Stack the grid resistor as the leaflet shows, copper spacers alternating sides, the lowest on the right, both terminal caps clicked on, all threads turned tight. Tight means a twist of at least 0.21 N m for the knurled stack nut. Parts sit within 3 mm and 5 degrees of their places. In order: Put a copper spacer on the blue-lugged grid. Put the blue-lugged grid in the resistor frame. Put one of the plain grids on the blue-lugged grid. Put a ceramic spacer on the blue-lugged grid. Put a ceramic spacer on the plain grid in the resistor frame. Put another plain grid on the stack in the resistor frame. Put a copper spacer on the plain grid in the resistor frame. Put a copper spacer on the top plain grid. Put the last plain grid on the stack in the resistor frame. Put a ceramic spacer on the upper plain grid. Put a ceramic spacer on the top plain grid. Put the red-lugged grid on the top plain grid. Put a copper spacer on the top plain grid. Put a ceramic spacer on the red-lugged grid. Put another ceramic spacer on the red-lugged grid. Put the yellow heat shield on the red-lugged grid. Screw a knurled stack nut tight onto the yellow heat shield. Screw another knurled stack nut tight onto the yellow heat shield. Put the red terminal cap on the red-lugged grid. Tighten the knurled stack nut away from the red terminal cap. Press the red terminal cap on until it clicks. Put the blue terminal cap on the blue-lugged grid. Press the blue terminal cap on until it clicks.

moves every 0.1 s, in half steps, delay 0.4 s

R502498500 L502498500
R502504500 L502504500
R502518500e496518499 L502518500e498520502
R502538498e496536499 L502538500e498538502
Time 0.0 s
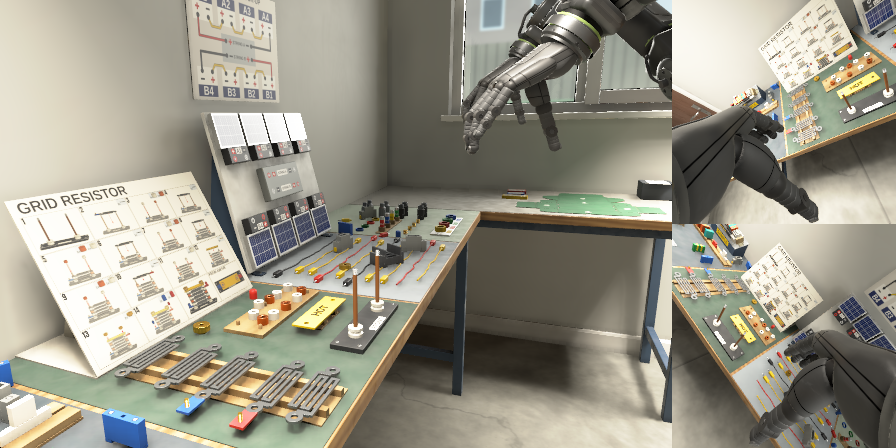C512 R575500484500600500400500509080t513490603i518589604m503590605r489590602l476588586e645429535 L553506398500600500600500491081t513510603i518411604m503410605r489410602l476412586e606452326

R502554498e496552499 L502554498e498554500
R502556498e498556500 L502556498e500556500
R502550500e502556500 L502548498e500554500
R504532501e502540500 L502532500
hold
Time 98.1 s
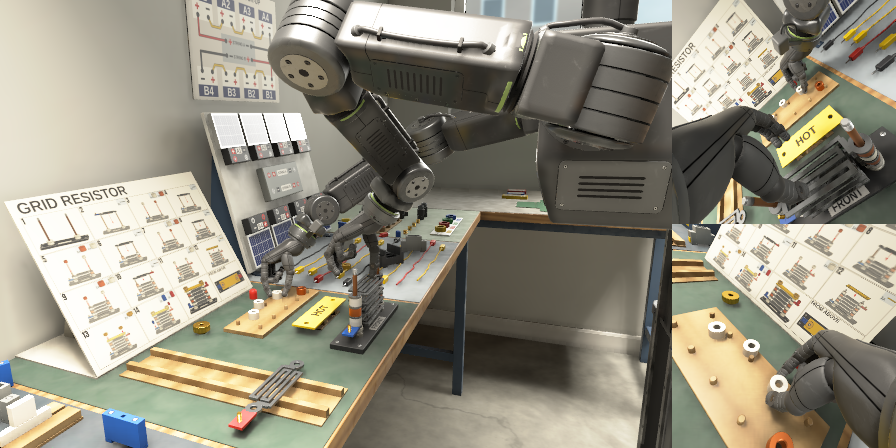C512 R465587489500594465400500501009t513523605i513553606m505537562r492533555l482532550e552510521 L504564454500600500593500462052t512493605i520429605m506429605r491466550l482468547e494475393

R529452488502504500500m500500497r500500498l501500498e506440520 L464540372l500500501e503580337
R551442480500506500500m500500497r500500498l501500498e521432533 L471542371t500499500e519578338
R578432472500508500500r500500498l500500498e543438548 L475544370l500500501e534578342
R594426465498510500500e565458559 L475544372e553570352
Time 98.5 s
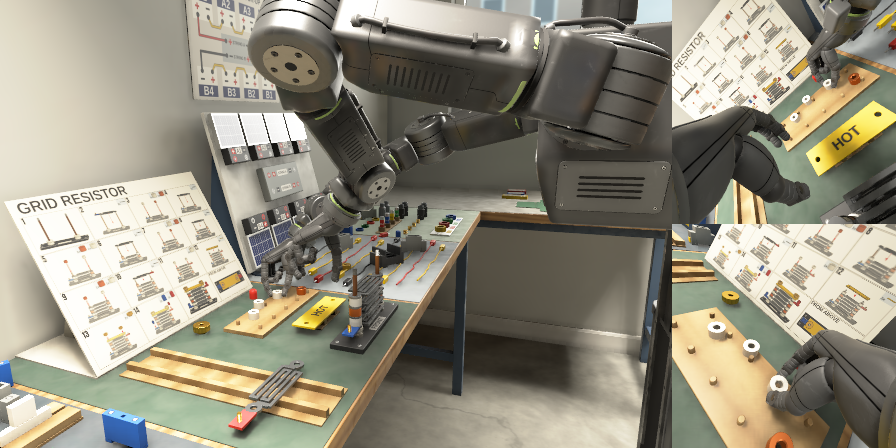C512 R465586489500594465400500501007t512524605i513551605m505537561r492534554l482533549e552509521 L488564445500600500592500462053t512494604i520429605m506428605r491466554l482468548e491477375

R602420463498512500500m500500498r500500498l500500498e577476560 L474542376500500502500l500499501e562562364
R603418461498512500500e576482553 L476540384
R602418463500512500500m500500498r500500498l500501498e574482547 L480534404
R602420463500512500500e566482537 L485524427
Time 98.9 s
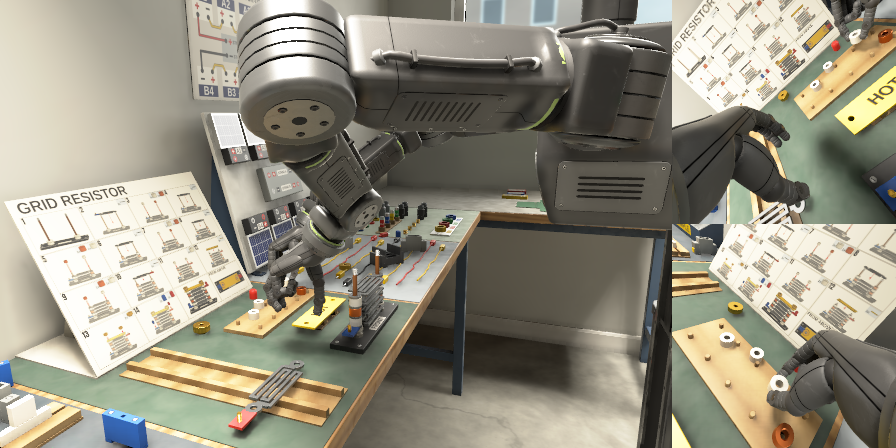C512 R471578487499594466400500504007t512525604i513551605m505537557r492533551l483533546e555499526 L482570424501600500592500461053t512493604i520429605m506428605r491466555l482468549e492490349

R606424464500512500500m500500498r500501499e563482532 L491514457
R608430462498512500500e560480527
R609446460498512500500
R607466462498512500500m500501499r500501499l500501500
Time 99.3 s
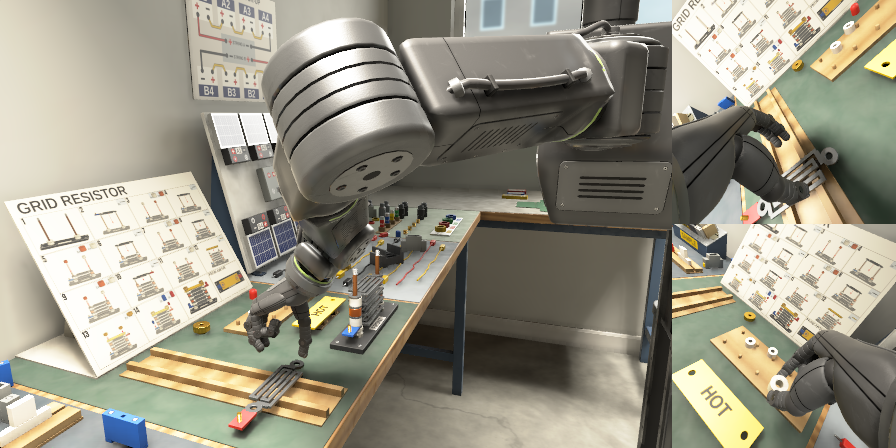C512 R487565480496594466401500511007t512525604i513551605m505537555r492533549l482533544e568495535 L477577405500600500592500461052t513493604i520429605m506428605r491466555l482467550e502497329

R591484467500510498500
R569496474500506498500
R542502485
Rr499501499
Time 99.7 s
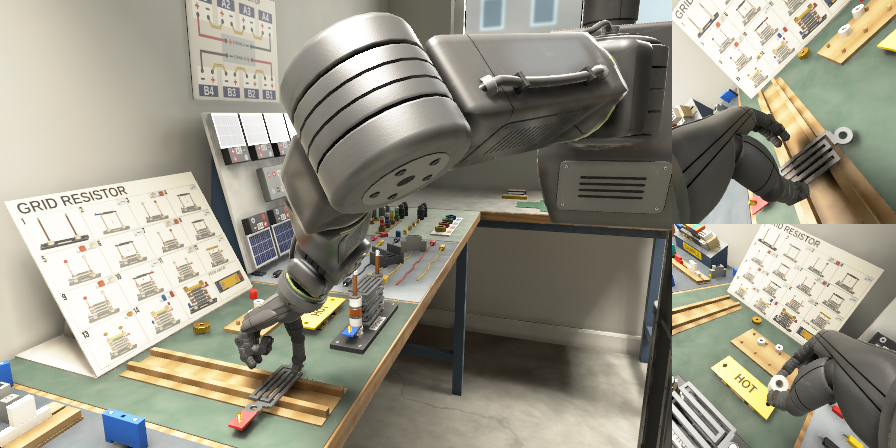C512 R504554474493594466402499518007t512525604i513551605m505537554r492534548l482534543e578492540 L476579399500600500592500461052t513493604i520429605m506428605r491466556l482467550e505498324

hold
hold
hold
hold
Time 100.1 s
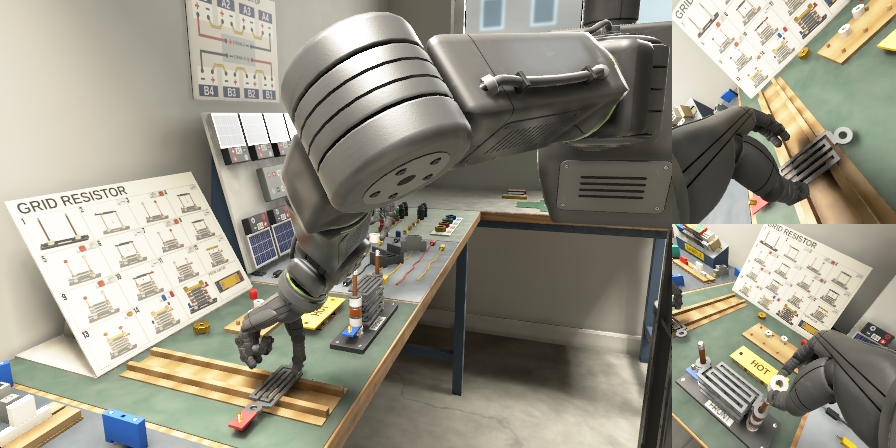C512 R516552470492594466403499522007t512525604i513551605m505538553r492535548l482535543e582494542 L476579399500600500592500461052t513493604i520429605m506428605r491466556l482467550e505498325

R502500500
R502500502 L504498501
hold
hold
R502500500
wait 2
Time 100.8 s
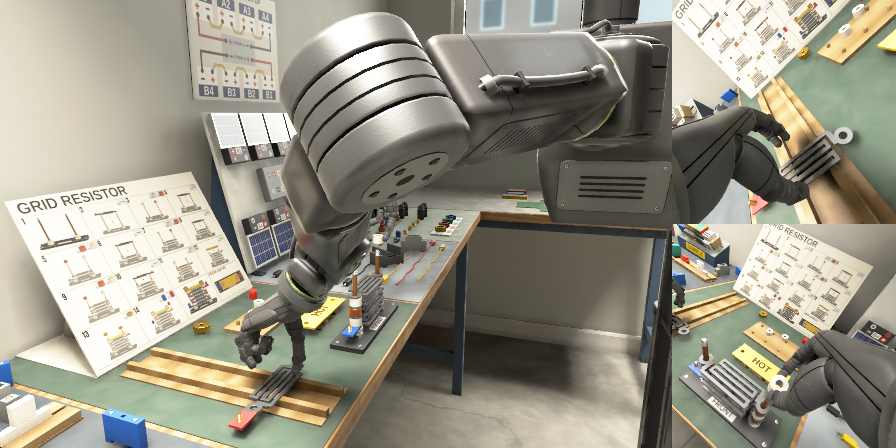C512 R517552469492594466403500522007t512525604i513551605m505538553r491536547l482535543e583495542 L476579400500600500592500461052t513493604i520429605m506428605r491466556l482467550e505498325

R502504498500502500500 L500512498
R501508496 L498524498
R501512496 L497534495
R501514496 L498534498
R502518498 L498530498
R502522498e496506501 L502522500
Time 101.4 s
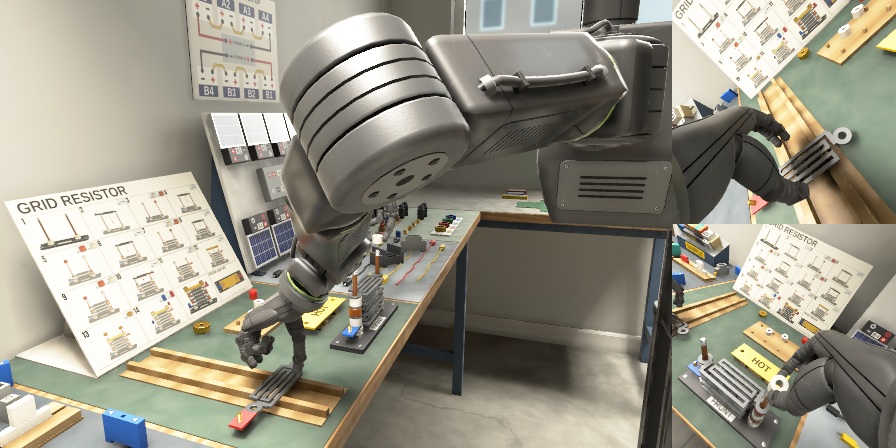C512 R517553470492594466403500522007t512525604i513551605m505538553r491536547l482535543e583495542 L476579400500600500592500461052t513493604i520429605m506428605r491466556l482467550e505498325

R504528501
R502534500
R502544498
R502552498
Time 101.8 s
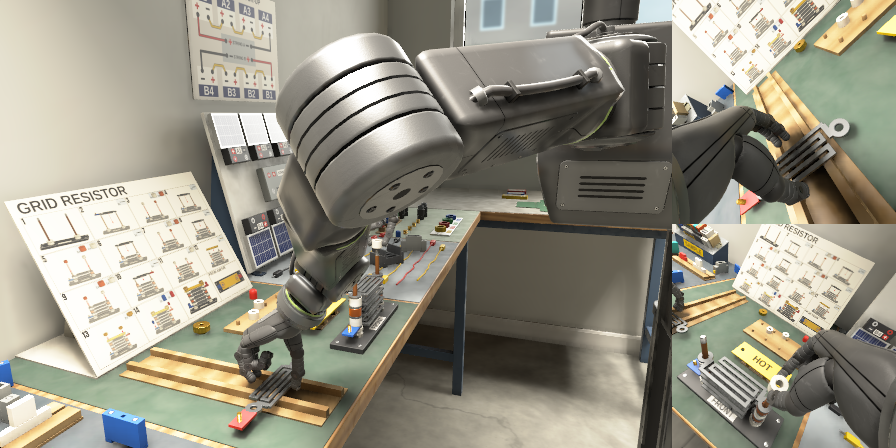C512 R517555469492594466403500523007t512525604i513551605m505538553r491536547l482535543e582496542 L475585399500600500592500461052t513493604i520429605m506428605r491466556l482467550e504500326

R502548500
R502538500
R502522500
L502500498
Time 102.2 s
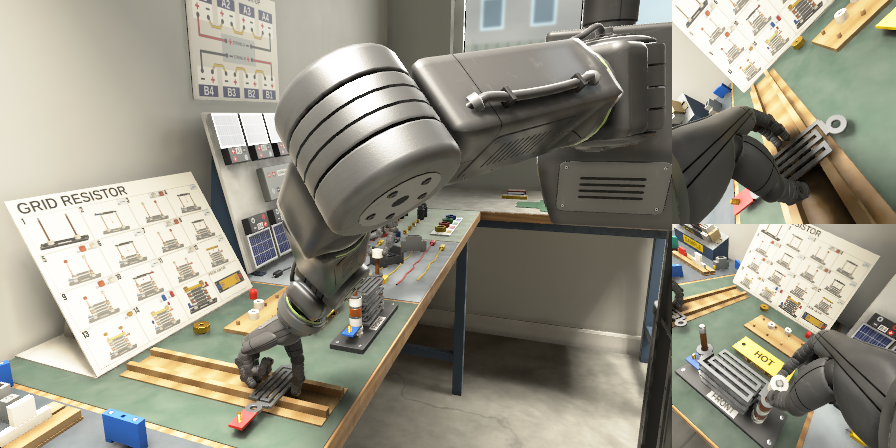C512 R517559469492594466403500523007t512525604i513551605m505538553r491536547l482535543e581499541 L475587399500600500592500461052t513493604i520429605m506428605r491466556l482467550e504501327

hold
hold
hold
Rt502510497i502490497 Lt500497500i500503500m500503500
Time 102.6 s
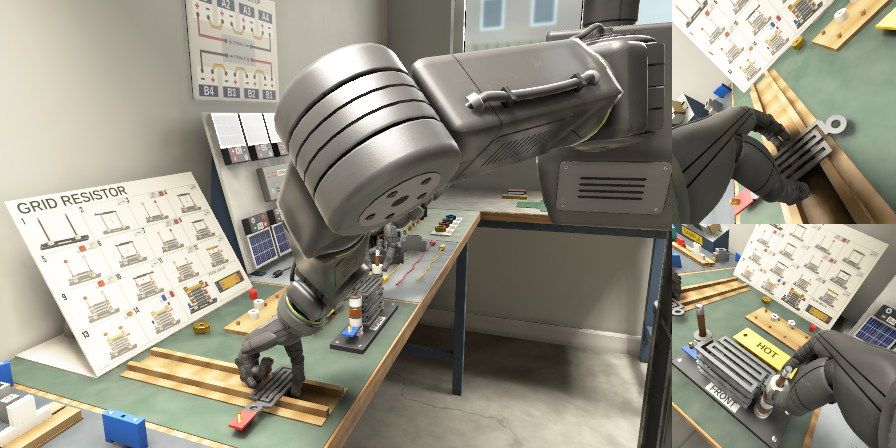C512 R517567469492594466403500523007t512525604i513551605m505538553r491536547l482535543e581503540 L475587399500600500592500461052t513493604i520429605m506428605r491466556l482467550e504501327

Rt501503499i501497499 L502498500t500495500i500505500m500505500
Rt500499500i500501500 Lt500495500i500505500m500505500
R502498500i499501500 Lt500495500i500505500m500505500
R503486505t500499500i500502500 Lt500496500i500505500m500505500
R503476513500502500500t500498500i500502500 Lt500496500i500505500m500505500
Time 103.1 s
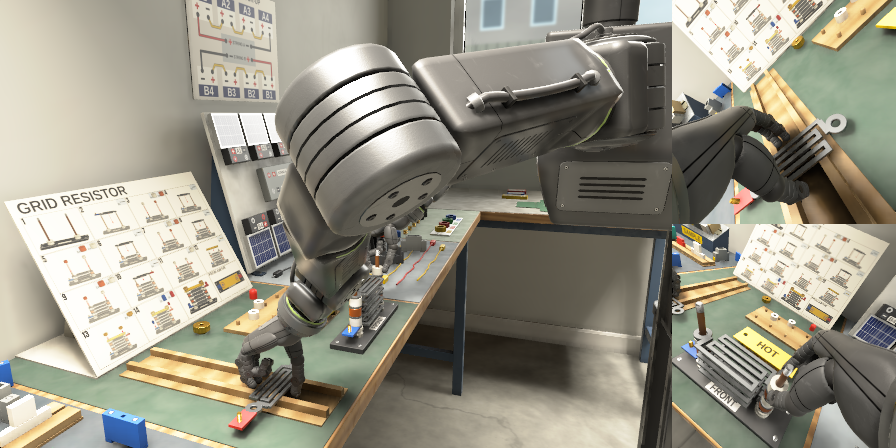C512 R517568469492594466403500523008t513524604i513552605m505538553r491536547l482535543e581504540 L475587399500600500592500461049t513492604i520430605m505430605r491466556l482467550e504501326

R499470534500508500500t500494500i500506500m500500501r500499501l500500501 Lt500501500i500502500m500505500
R488474555500516502500t500490500i500511500m500501503r500498503l500499503e530472513 Lt500495499i500502500m500502499
R472490572500524500500t500490500i500511500m500500505r500499505 Lt501485498i499506499m500505498r500500498l501500498
R452506578500532500500i500508500m500500505l501498503 L502496500500502500500t502476495i499510498m499509497
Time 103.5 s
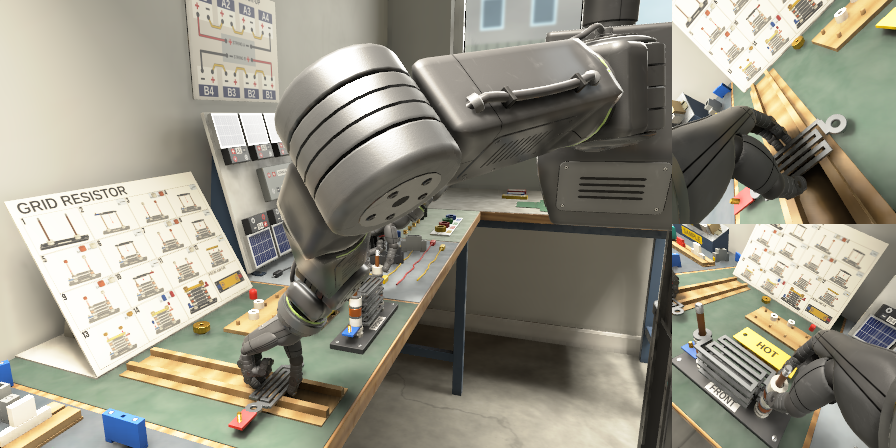C512 R517567469492594466403500523011t513523604i513554605m505538553r491536547l482535543e581503541 L475587399500600500592500461038t513487605i520436605m505436606r491466556l482467550e504501326

R427526570500538500500m500499504r500500502l501499503 L502482500500506500500t502476494i499511497m499511496r500500497
R407540560500540500500m500499504r500500502l501499502 L502464500500514500500t502475493i499513497m499513496l501500498e514490481
R397550551500542500500m500499503 L503448503500534500500r500500498e523482470
R392552546502542500500m500499502r500500502l500500502 L505442505500556502500m500513496r500500498l500500498
